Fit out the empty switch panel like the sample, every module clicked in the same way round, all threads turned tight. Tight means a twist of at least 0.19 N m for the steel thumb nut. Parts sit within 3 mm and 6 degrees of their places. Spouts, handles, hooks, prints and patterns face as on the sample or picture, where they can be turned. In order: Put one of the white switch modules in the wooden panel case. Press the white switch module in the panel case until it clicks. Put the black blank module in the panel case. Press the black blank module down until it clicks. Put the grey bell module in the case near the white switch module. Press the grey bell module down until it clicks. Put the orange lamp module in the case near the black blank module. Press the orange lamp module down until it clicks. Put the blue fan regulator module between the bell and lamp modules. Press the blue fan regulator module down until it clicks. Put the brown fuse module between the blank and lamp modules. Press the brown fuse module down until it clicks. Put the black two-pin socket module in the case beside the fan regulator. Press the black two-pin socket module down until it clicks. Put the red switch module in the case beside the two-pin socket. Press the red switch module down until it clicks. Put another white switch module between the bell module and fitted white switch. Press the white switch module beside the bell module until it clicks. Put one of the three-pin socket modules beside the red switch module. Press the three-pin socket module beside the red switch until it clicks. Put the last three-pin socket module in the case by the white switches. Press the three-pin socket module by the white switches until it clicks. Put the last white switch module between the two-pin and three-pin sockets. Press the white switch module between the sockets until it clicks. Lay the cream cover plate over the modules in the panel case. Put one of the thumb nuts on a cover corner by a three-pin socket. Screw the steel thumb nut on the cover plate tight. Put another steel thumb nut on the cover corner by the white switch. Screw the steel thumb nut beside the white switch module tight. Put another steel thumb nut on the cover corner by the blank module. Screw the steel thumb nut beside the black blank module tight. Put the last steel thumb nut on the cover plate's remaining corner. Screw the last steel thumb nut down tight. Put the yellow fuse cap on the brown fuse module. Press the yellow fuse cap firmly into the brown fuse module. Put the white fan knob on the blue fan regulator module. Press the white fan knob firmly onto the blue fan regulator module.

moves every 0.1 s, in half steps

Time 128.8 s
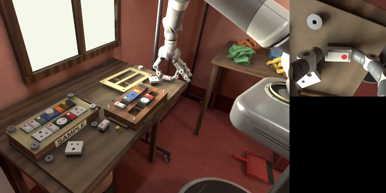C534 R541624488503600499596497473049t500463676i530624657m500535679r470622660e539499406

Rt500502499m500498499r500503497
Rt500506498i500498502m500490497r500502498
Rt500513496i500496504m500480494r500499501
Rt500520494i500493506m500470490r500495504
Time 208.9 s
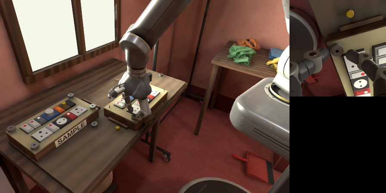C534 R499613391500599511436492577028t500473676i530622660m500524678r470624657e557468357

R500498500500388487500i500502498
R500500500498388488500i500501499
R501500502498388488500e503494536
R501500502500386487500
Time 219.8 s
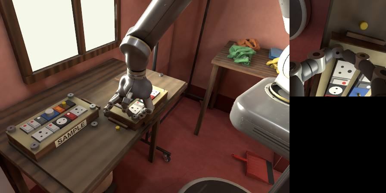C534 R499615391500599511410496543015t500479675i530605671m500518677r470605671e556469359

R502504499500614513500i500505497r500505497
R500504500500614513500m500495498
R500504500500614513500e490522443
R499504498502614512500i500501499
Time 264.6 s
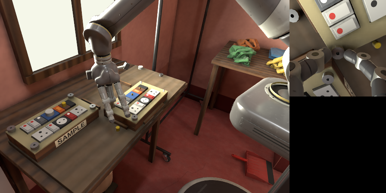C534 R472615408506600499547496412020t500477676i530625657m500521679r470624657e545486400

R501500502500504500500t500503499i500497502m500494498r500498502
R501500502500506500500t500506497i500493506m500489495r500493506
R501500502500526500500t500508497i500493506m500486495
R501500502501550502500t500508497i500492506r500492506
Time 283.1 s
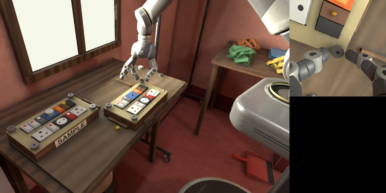C534 R506613461499600491401501513027t500474676i530595676m500523678r470595676e556481410

R501498502498396510500t500500501i500517491r500517491e524500530
R500500500499394511500t500500501i500521487r500520488
R499500498500396510500t500499500i500516489r500516489
R501500502500396510500i500513490r500513490
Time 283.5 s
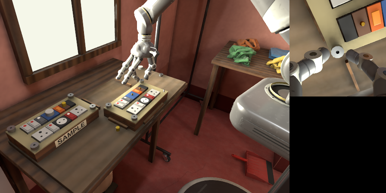C534 R506613461500599490416494445028t500474676i530615665m500525678r470614665e562481417

R500504500500396510500i500509493r500510492
R500508500500396513500
R500510500499400511500i500503497
R500508500499418508500i500501499
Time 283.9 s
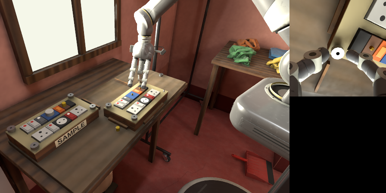C534 R506614462500599489489489401028t500473676i530623658m500525678r470624658e567482424

R500506500501442507500
R500504500501470504500i500503497
Ri500503497
R500500500500500500500
Ri500503497
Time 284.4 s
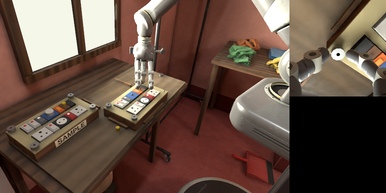C534 R506615461499599490509490401028t500473676i530622659m500525678r470624658e569483427

Rt500504500i500502498m500495500
Rt500505500
R500500500500502500500m500494500e492498493
R500500500500504500500t500505500i500503497m500499500e492498493
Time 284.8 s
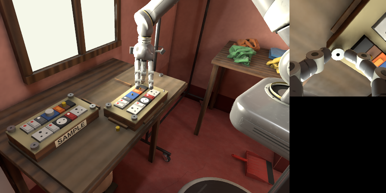C534 R506615461499599490508490401021t500477676i530621660m500521679r470624658e569483426

Rt500502499m500495498e497500497
R500500500500502500500t500505498i500499500m500489496r500496503
R500500500500506497500t500508497i500496504m500484494r500493506
R500498500500526497500i500493505r500493506
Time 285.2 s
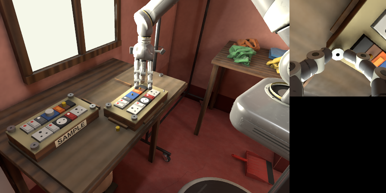C534 R506615461500599490502490401018t500478675i530617664m500520678r470620661e568483425

R500500500501550494500t500509497i500493505m500485494r500492506
R500500500501580492500i500492505m500485495r500492506
R500500500500604490500i500492505r500492506
R500498500498612488500i500492505r500492505
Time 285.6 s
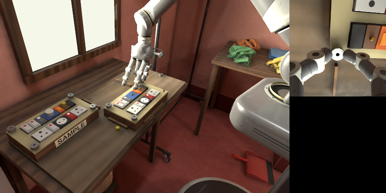C534 R506615461499599490440491420018t500478675i530608670m500519678r470611668e564482421

R500500500498614488500i500492505r500492505
R500500500500614487500i500492504
R500498500500614487500r500493504e466502464
R501500502500614487500
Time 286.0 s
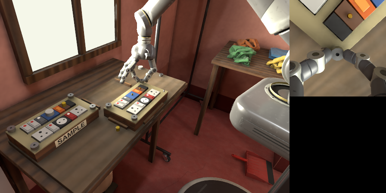C534 R505615461500599489400499495018t500478676i530599674m500519678r470603673e558482414

R501500502500614487500i500496502
R501500502500614487500
R500500500500614487500i500496502m500486495r500498501
R502500499500614487500
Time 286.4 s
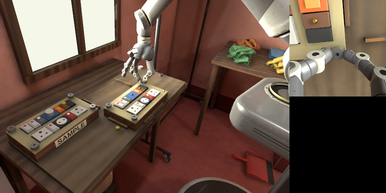C534 R505615461500599490433508574017t500478676i530595676m500518678r470599675e551484407

R502502499500614490500e467512462
R502502499500614490500
R502502499500614487500
R502502499499614486500
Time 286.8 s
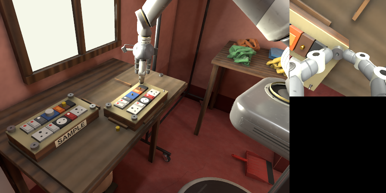C534 R505615462499599490503510599016t500479675i530595676m500518678r470599675e544487399

R502502499498614488500
R502504499498614488500
R500502497500614487500
R500502497500614487500e463536458
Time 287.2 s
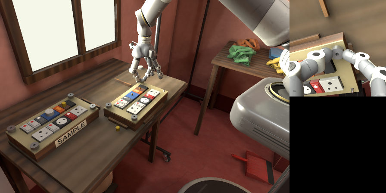C534 R506615462499599489579507560016t500479675i530595676m500519678r470599675e538492392

R500502497500614487500
R499504498500614487500
R499504498500614487500
R500502500500614487500
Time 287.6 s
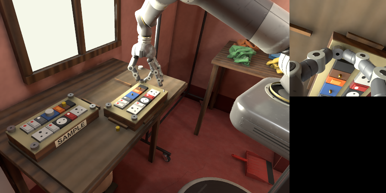C534 R506615461499599490594497467016t500480675i530595676m500519678r470599675e530501384

R499504498498608488500
R499504498500588490500
R500504500499564493500
R500504500499534496500t500505498m500488495r500499500
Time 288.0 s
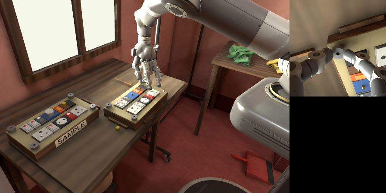C534 R506615461499600490561493421016t500480675i530595676m500519678r470599675e526509379

Rt500502499i500505498m500493497r500501499
Ri500509495r500505497
Ri500511494r500508495
Rt500502500i500506496m500494498r500506497
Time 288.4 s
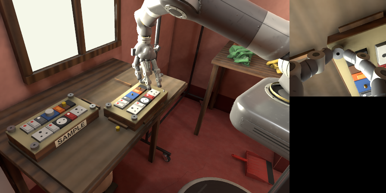C534 R505615462500599490557492418017t500480675i530603672m500520678r470603672e526510379

R502502499500496500500t500501500i500498501m500498500r500499501
R502500499498488501500t500499500i500493504m500501500r500494503
R500498500500470503500t500498500m500502500e505490506
R500494500499448506500t500497500m500504500
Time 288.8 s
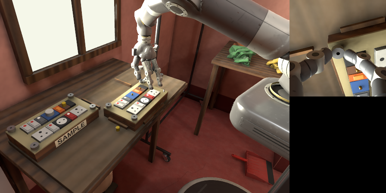C534 R505614461500599490570493429020t500478675i530598675m500521678r470599674e526508379

R502490499499420508500t500497500
R501490502500396510500i500501500m500503500r500502499
R501494502502386512500t500498500i500514492r500513493
R499498498500386513500t500498501i500517490r500520488
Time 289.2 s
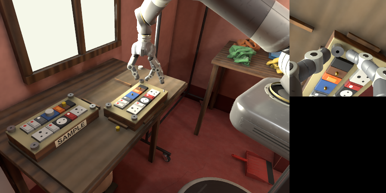C534 R506613461500599490600500499026t500475675i530604672m500525678r470605671e532498385

R500498500500386513500i500516490r500519488e528464531
R501498502500386513500t500498501i500514490r500514490
R500500500500386513500i500511491r500508493
R500500500502386512500
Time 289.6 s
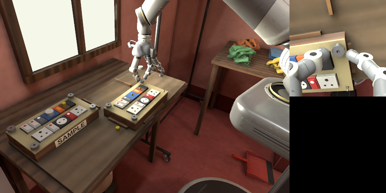C534 R506613461499599490572508569028t500474676i530620661m500525678r470621660e539491392

R500498500502386512500i500504496r500504497
R502498499499388511500i500504496r500503497
R500500500499388511500r500505496
R500500500500386513500i500503497r500502498e528484531
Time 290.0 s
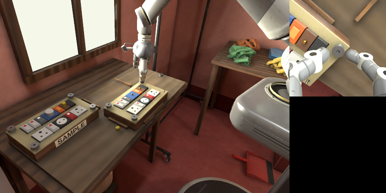C534 R505613461500599489482510598028t500474676i530621660m500525678r470624657e546485400

R500500500500386513500
R500500500502386512500
R501500502502388512500i500503497
R500500500500388513500
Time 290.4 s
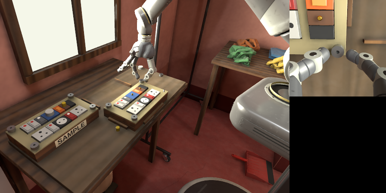C534 R505613461499599490413504548028t500474676i530619662m500525678r470625657e553482407

R502498499499386511500i500503497
R501500502500386510500i500503497
R500500500502386512500i500503497e524498527
R500500500500386513500i500503497
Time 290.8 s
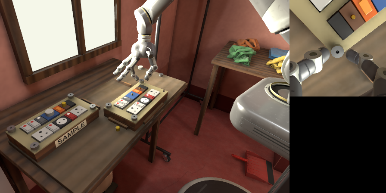C534 R505613461500599490407496463028t500474676i530617664m500525678r470625657e559481414

R500500500500388513500
R501504502500388513500
R500508500500386510500
R500510500500390510500i500506495
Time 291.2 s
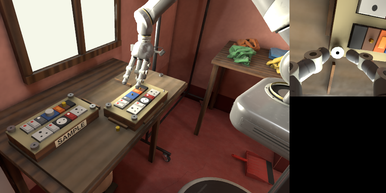C534 R506614461500599490459491409028t500474676i530615665m500525678r470625657e566481422

R500510500500412510500
R502508499501436507500e510506515
R500504500500466503500i500505496e501502504
Ri500505496
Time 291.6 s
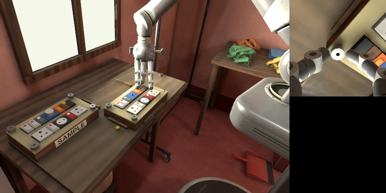C534 R505615461500599490509490401028t500474676i530619662m500525678r470625657e568483426

R500500500i500505496
Ri500504496
Ri500503497
Rt500505500m500495500
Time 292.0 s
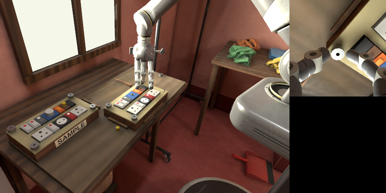C534 R505615461500599490508490401028t500474676i530624658m500525678r470625657e568483426

Rm500494500
R500500500500502500500t500505500
Rt500502499m500496498
R500500500500502500500t500505498i500496504m500491497r500496504
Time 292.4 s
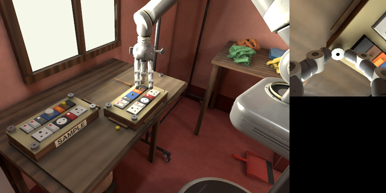C534 R505615461500599490507490401021t500477676i530624657m500521678r470625657e568483426

R500500500500504500500t500509496i500493506m500486494r500493506
R500498500500508500500i500493506m500485494r500493506
R500498500500526497500t500510497i500492506r500492506
R500498500499550496500i500492506m500486495r500492506
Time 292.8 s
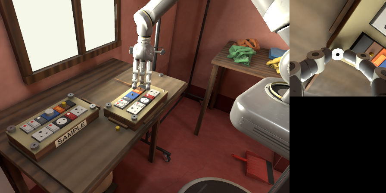C534 R505615461500599490492490401018t500478675i530616664m500520677r470616664e567483425

R500498500499580493500i500492506r500492506
R500498500500602490500i500492505r500492505
R500500500500612487500i500492505r500492505
R500500500500614487500i500492505r500492505
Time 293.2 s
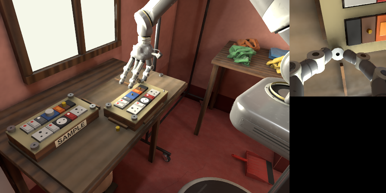C534 R505615461499599490424493435018t500478676i530606671m500519677r470607670e563482420

R500500500500614487500i500492505r500492505e467500462
R500498500500614487500
R500500500500614487500
R500500500498614488500
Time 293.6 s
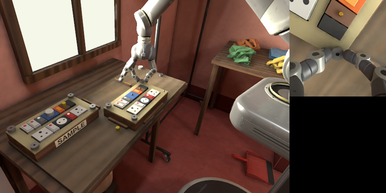C534 R505615461500599490401501517018t500478676i530600675m500519677r470600675e556482412

R500500500498614488500
R502500499500614487500
R502500499500614487500e466512461
R502500499500614487500
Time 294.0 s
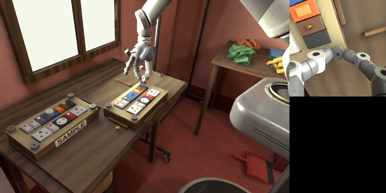C534 R505615461499599489451509587017t500479676i530600675m500519677r470600675e549484405

R502502499500614487500
R502502499500614487500
R502502499498614488500
R502502499498614488500e466524464
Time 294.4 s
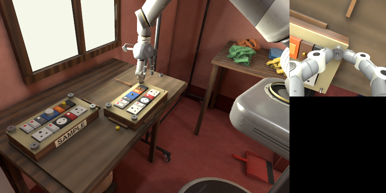C534 R505615462499599489536510593016t500479676i530600675m500519677r470600675e543488398

R502502499500612487500
R500502497500614487500
R502502499500614487500
R502502499500614487500
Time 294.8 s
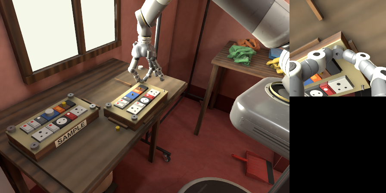C534 R506615462499599489595504532016t500480675i530600675m500519677r470600675e535494390

R500502500500614487500
R500502500500614487500t500506498i500501499m500489497r500500499e468546464
R500504500500614487500t500503499i500503498m500495499r500503498
R499504498498610488500i500505496r500505497
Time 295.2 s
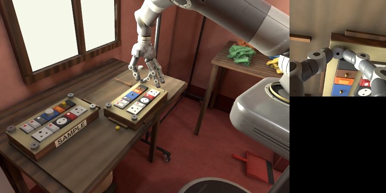C534 R505615461500599490585495447017t500480675i530601674m500520678r470601674e529504382

R502504499498588491500i500506496m500494498r500507496
R502504499499564493500i500506496r500506496
R502504499499534496500i500506497r500505496
Rr500504497
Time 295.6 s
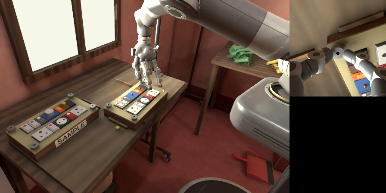C534 R505615461499599490557492418016t500480675i530608669m500519678r470607669e526510379

R500504500500500500500i500503498
Rr500502499
R502504499
Rt500502499m500496499
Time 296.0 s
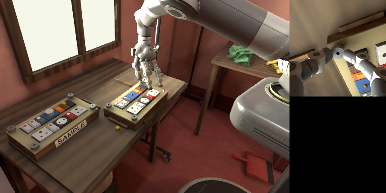C534 R505615461499599490557492418016t500480675i530610668m500519678r470610668e526510379

R502502499500494500500t500501500m500499500
R502500499500488500500t500499500i500499501m500501500r500499500
R500496500500470503500t500498500m500502500
R500492500499448506500t500497500m500504500
